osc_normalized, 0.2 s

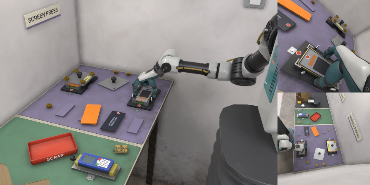R 455 -517 26, 0 0 -100, 100 -7 0, 76, tips 15 1 124, 24 92 125, 6 92 125, -10 41 63, -22 39 57. Base. Camera 255 596 687, 18 -85 -50, -97 -22 4

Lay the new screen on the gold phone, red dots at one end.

[0.000, 0.000, 0.000, 0.000, 0.000, 0.000, -0.57, 0.000, 0.000, 0.000, 0.000, 0.000, 0.000, 0.000, 0.000, 0.000, 0.000, 0.002, 0.006, -0.001, -0.001, 0.008, 0.000, 0.000, 0.000]
